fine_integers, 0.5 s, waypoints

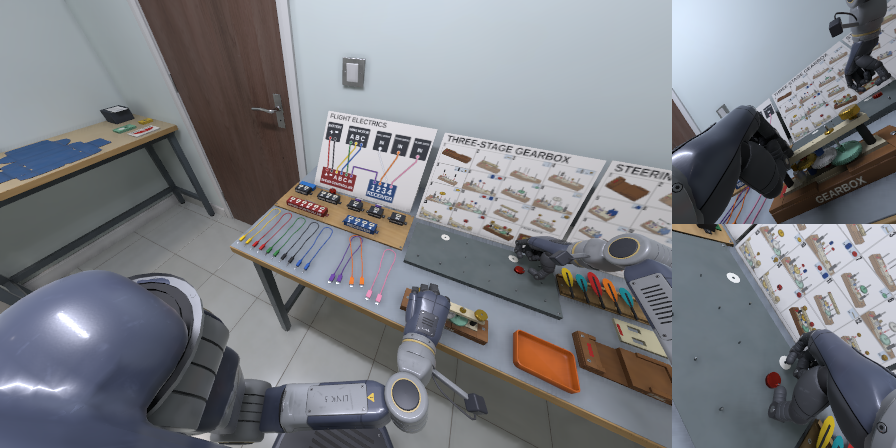R 670 -290 39, 3 1 -100, 87 49 4, 20, tips 17 22 106, 17 72 108, 6 43 74, -10 40 66, -21 39 59. L 435 -66 72, 77 -2 -63, -63 1 -77, 0, tips 21 -44 80, 18 -46 124, 6 -43 74, -10 -40 66, -22 -38 60. Base. Camera 105 34 573, 64 31 -70, 43 -90 0
66967,-29026,3934,15776,26928,448,2035,1666,2229,10634,1654,7193,10817,635,4334,7388,-950,3965,6630,-2125,3851,5909,43502,-6560,7209,-16812,17153,-8188,0,2072,-4371,8034,1752,-4571,12372,625,-4306,7421,-986,-4042,6621,-2230,-3831,6007,0,0,0

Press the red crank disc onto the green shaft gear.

67016,-28975,1684,17985,25541,391,2035,1692,2263,10633,1634,7196,10810,637,4335,7399,-952,3968,6645,-2107,3851,5912,43527,-6434,6434,-16870,17253,-7975,0,2143,-4445,8093,2147,-3303,11775,607,-4282,7482,-994,-4062,6605,-2240,-3856,6060,3,7,4
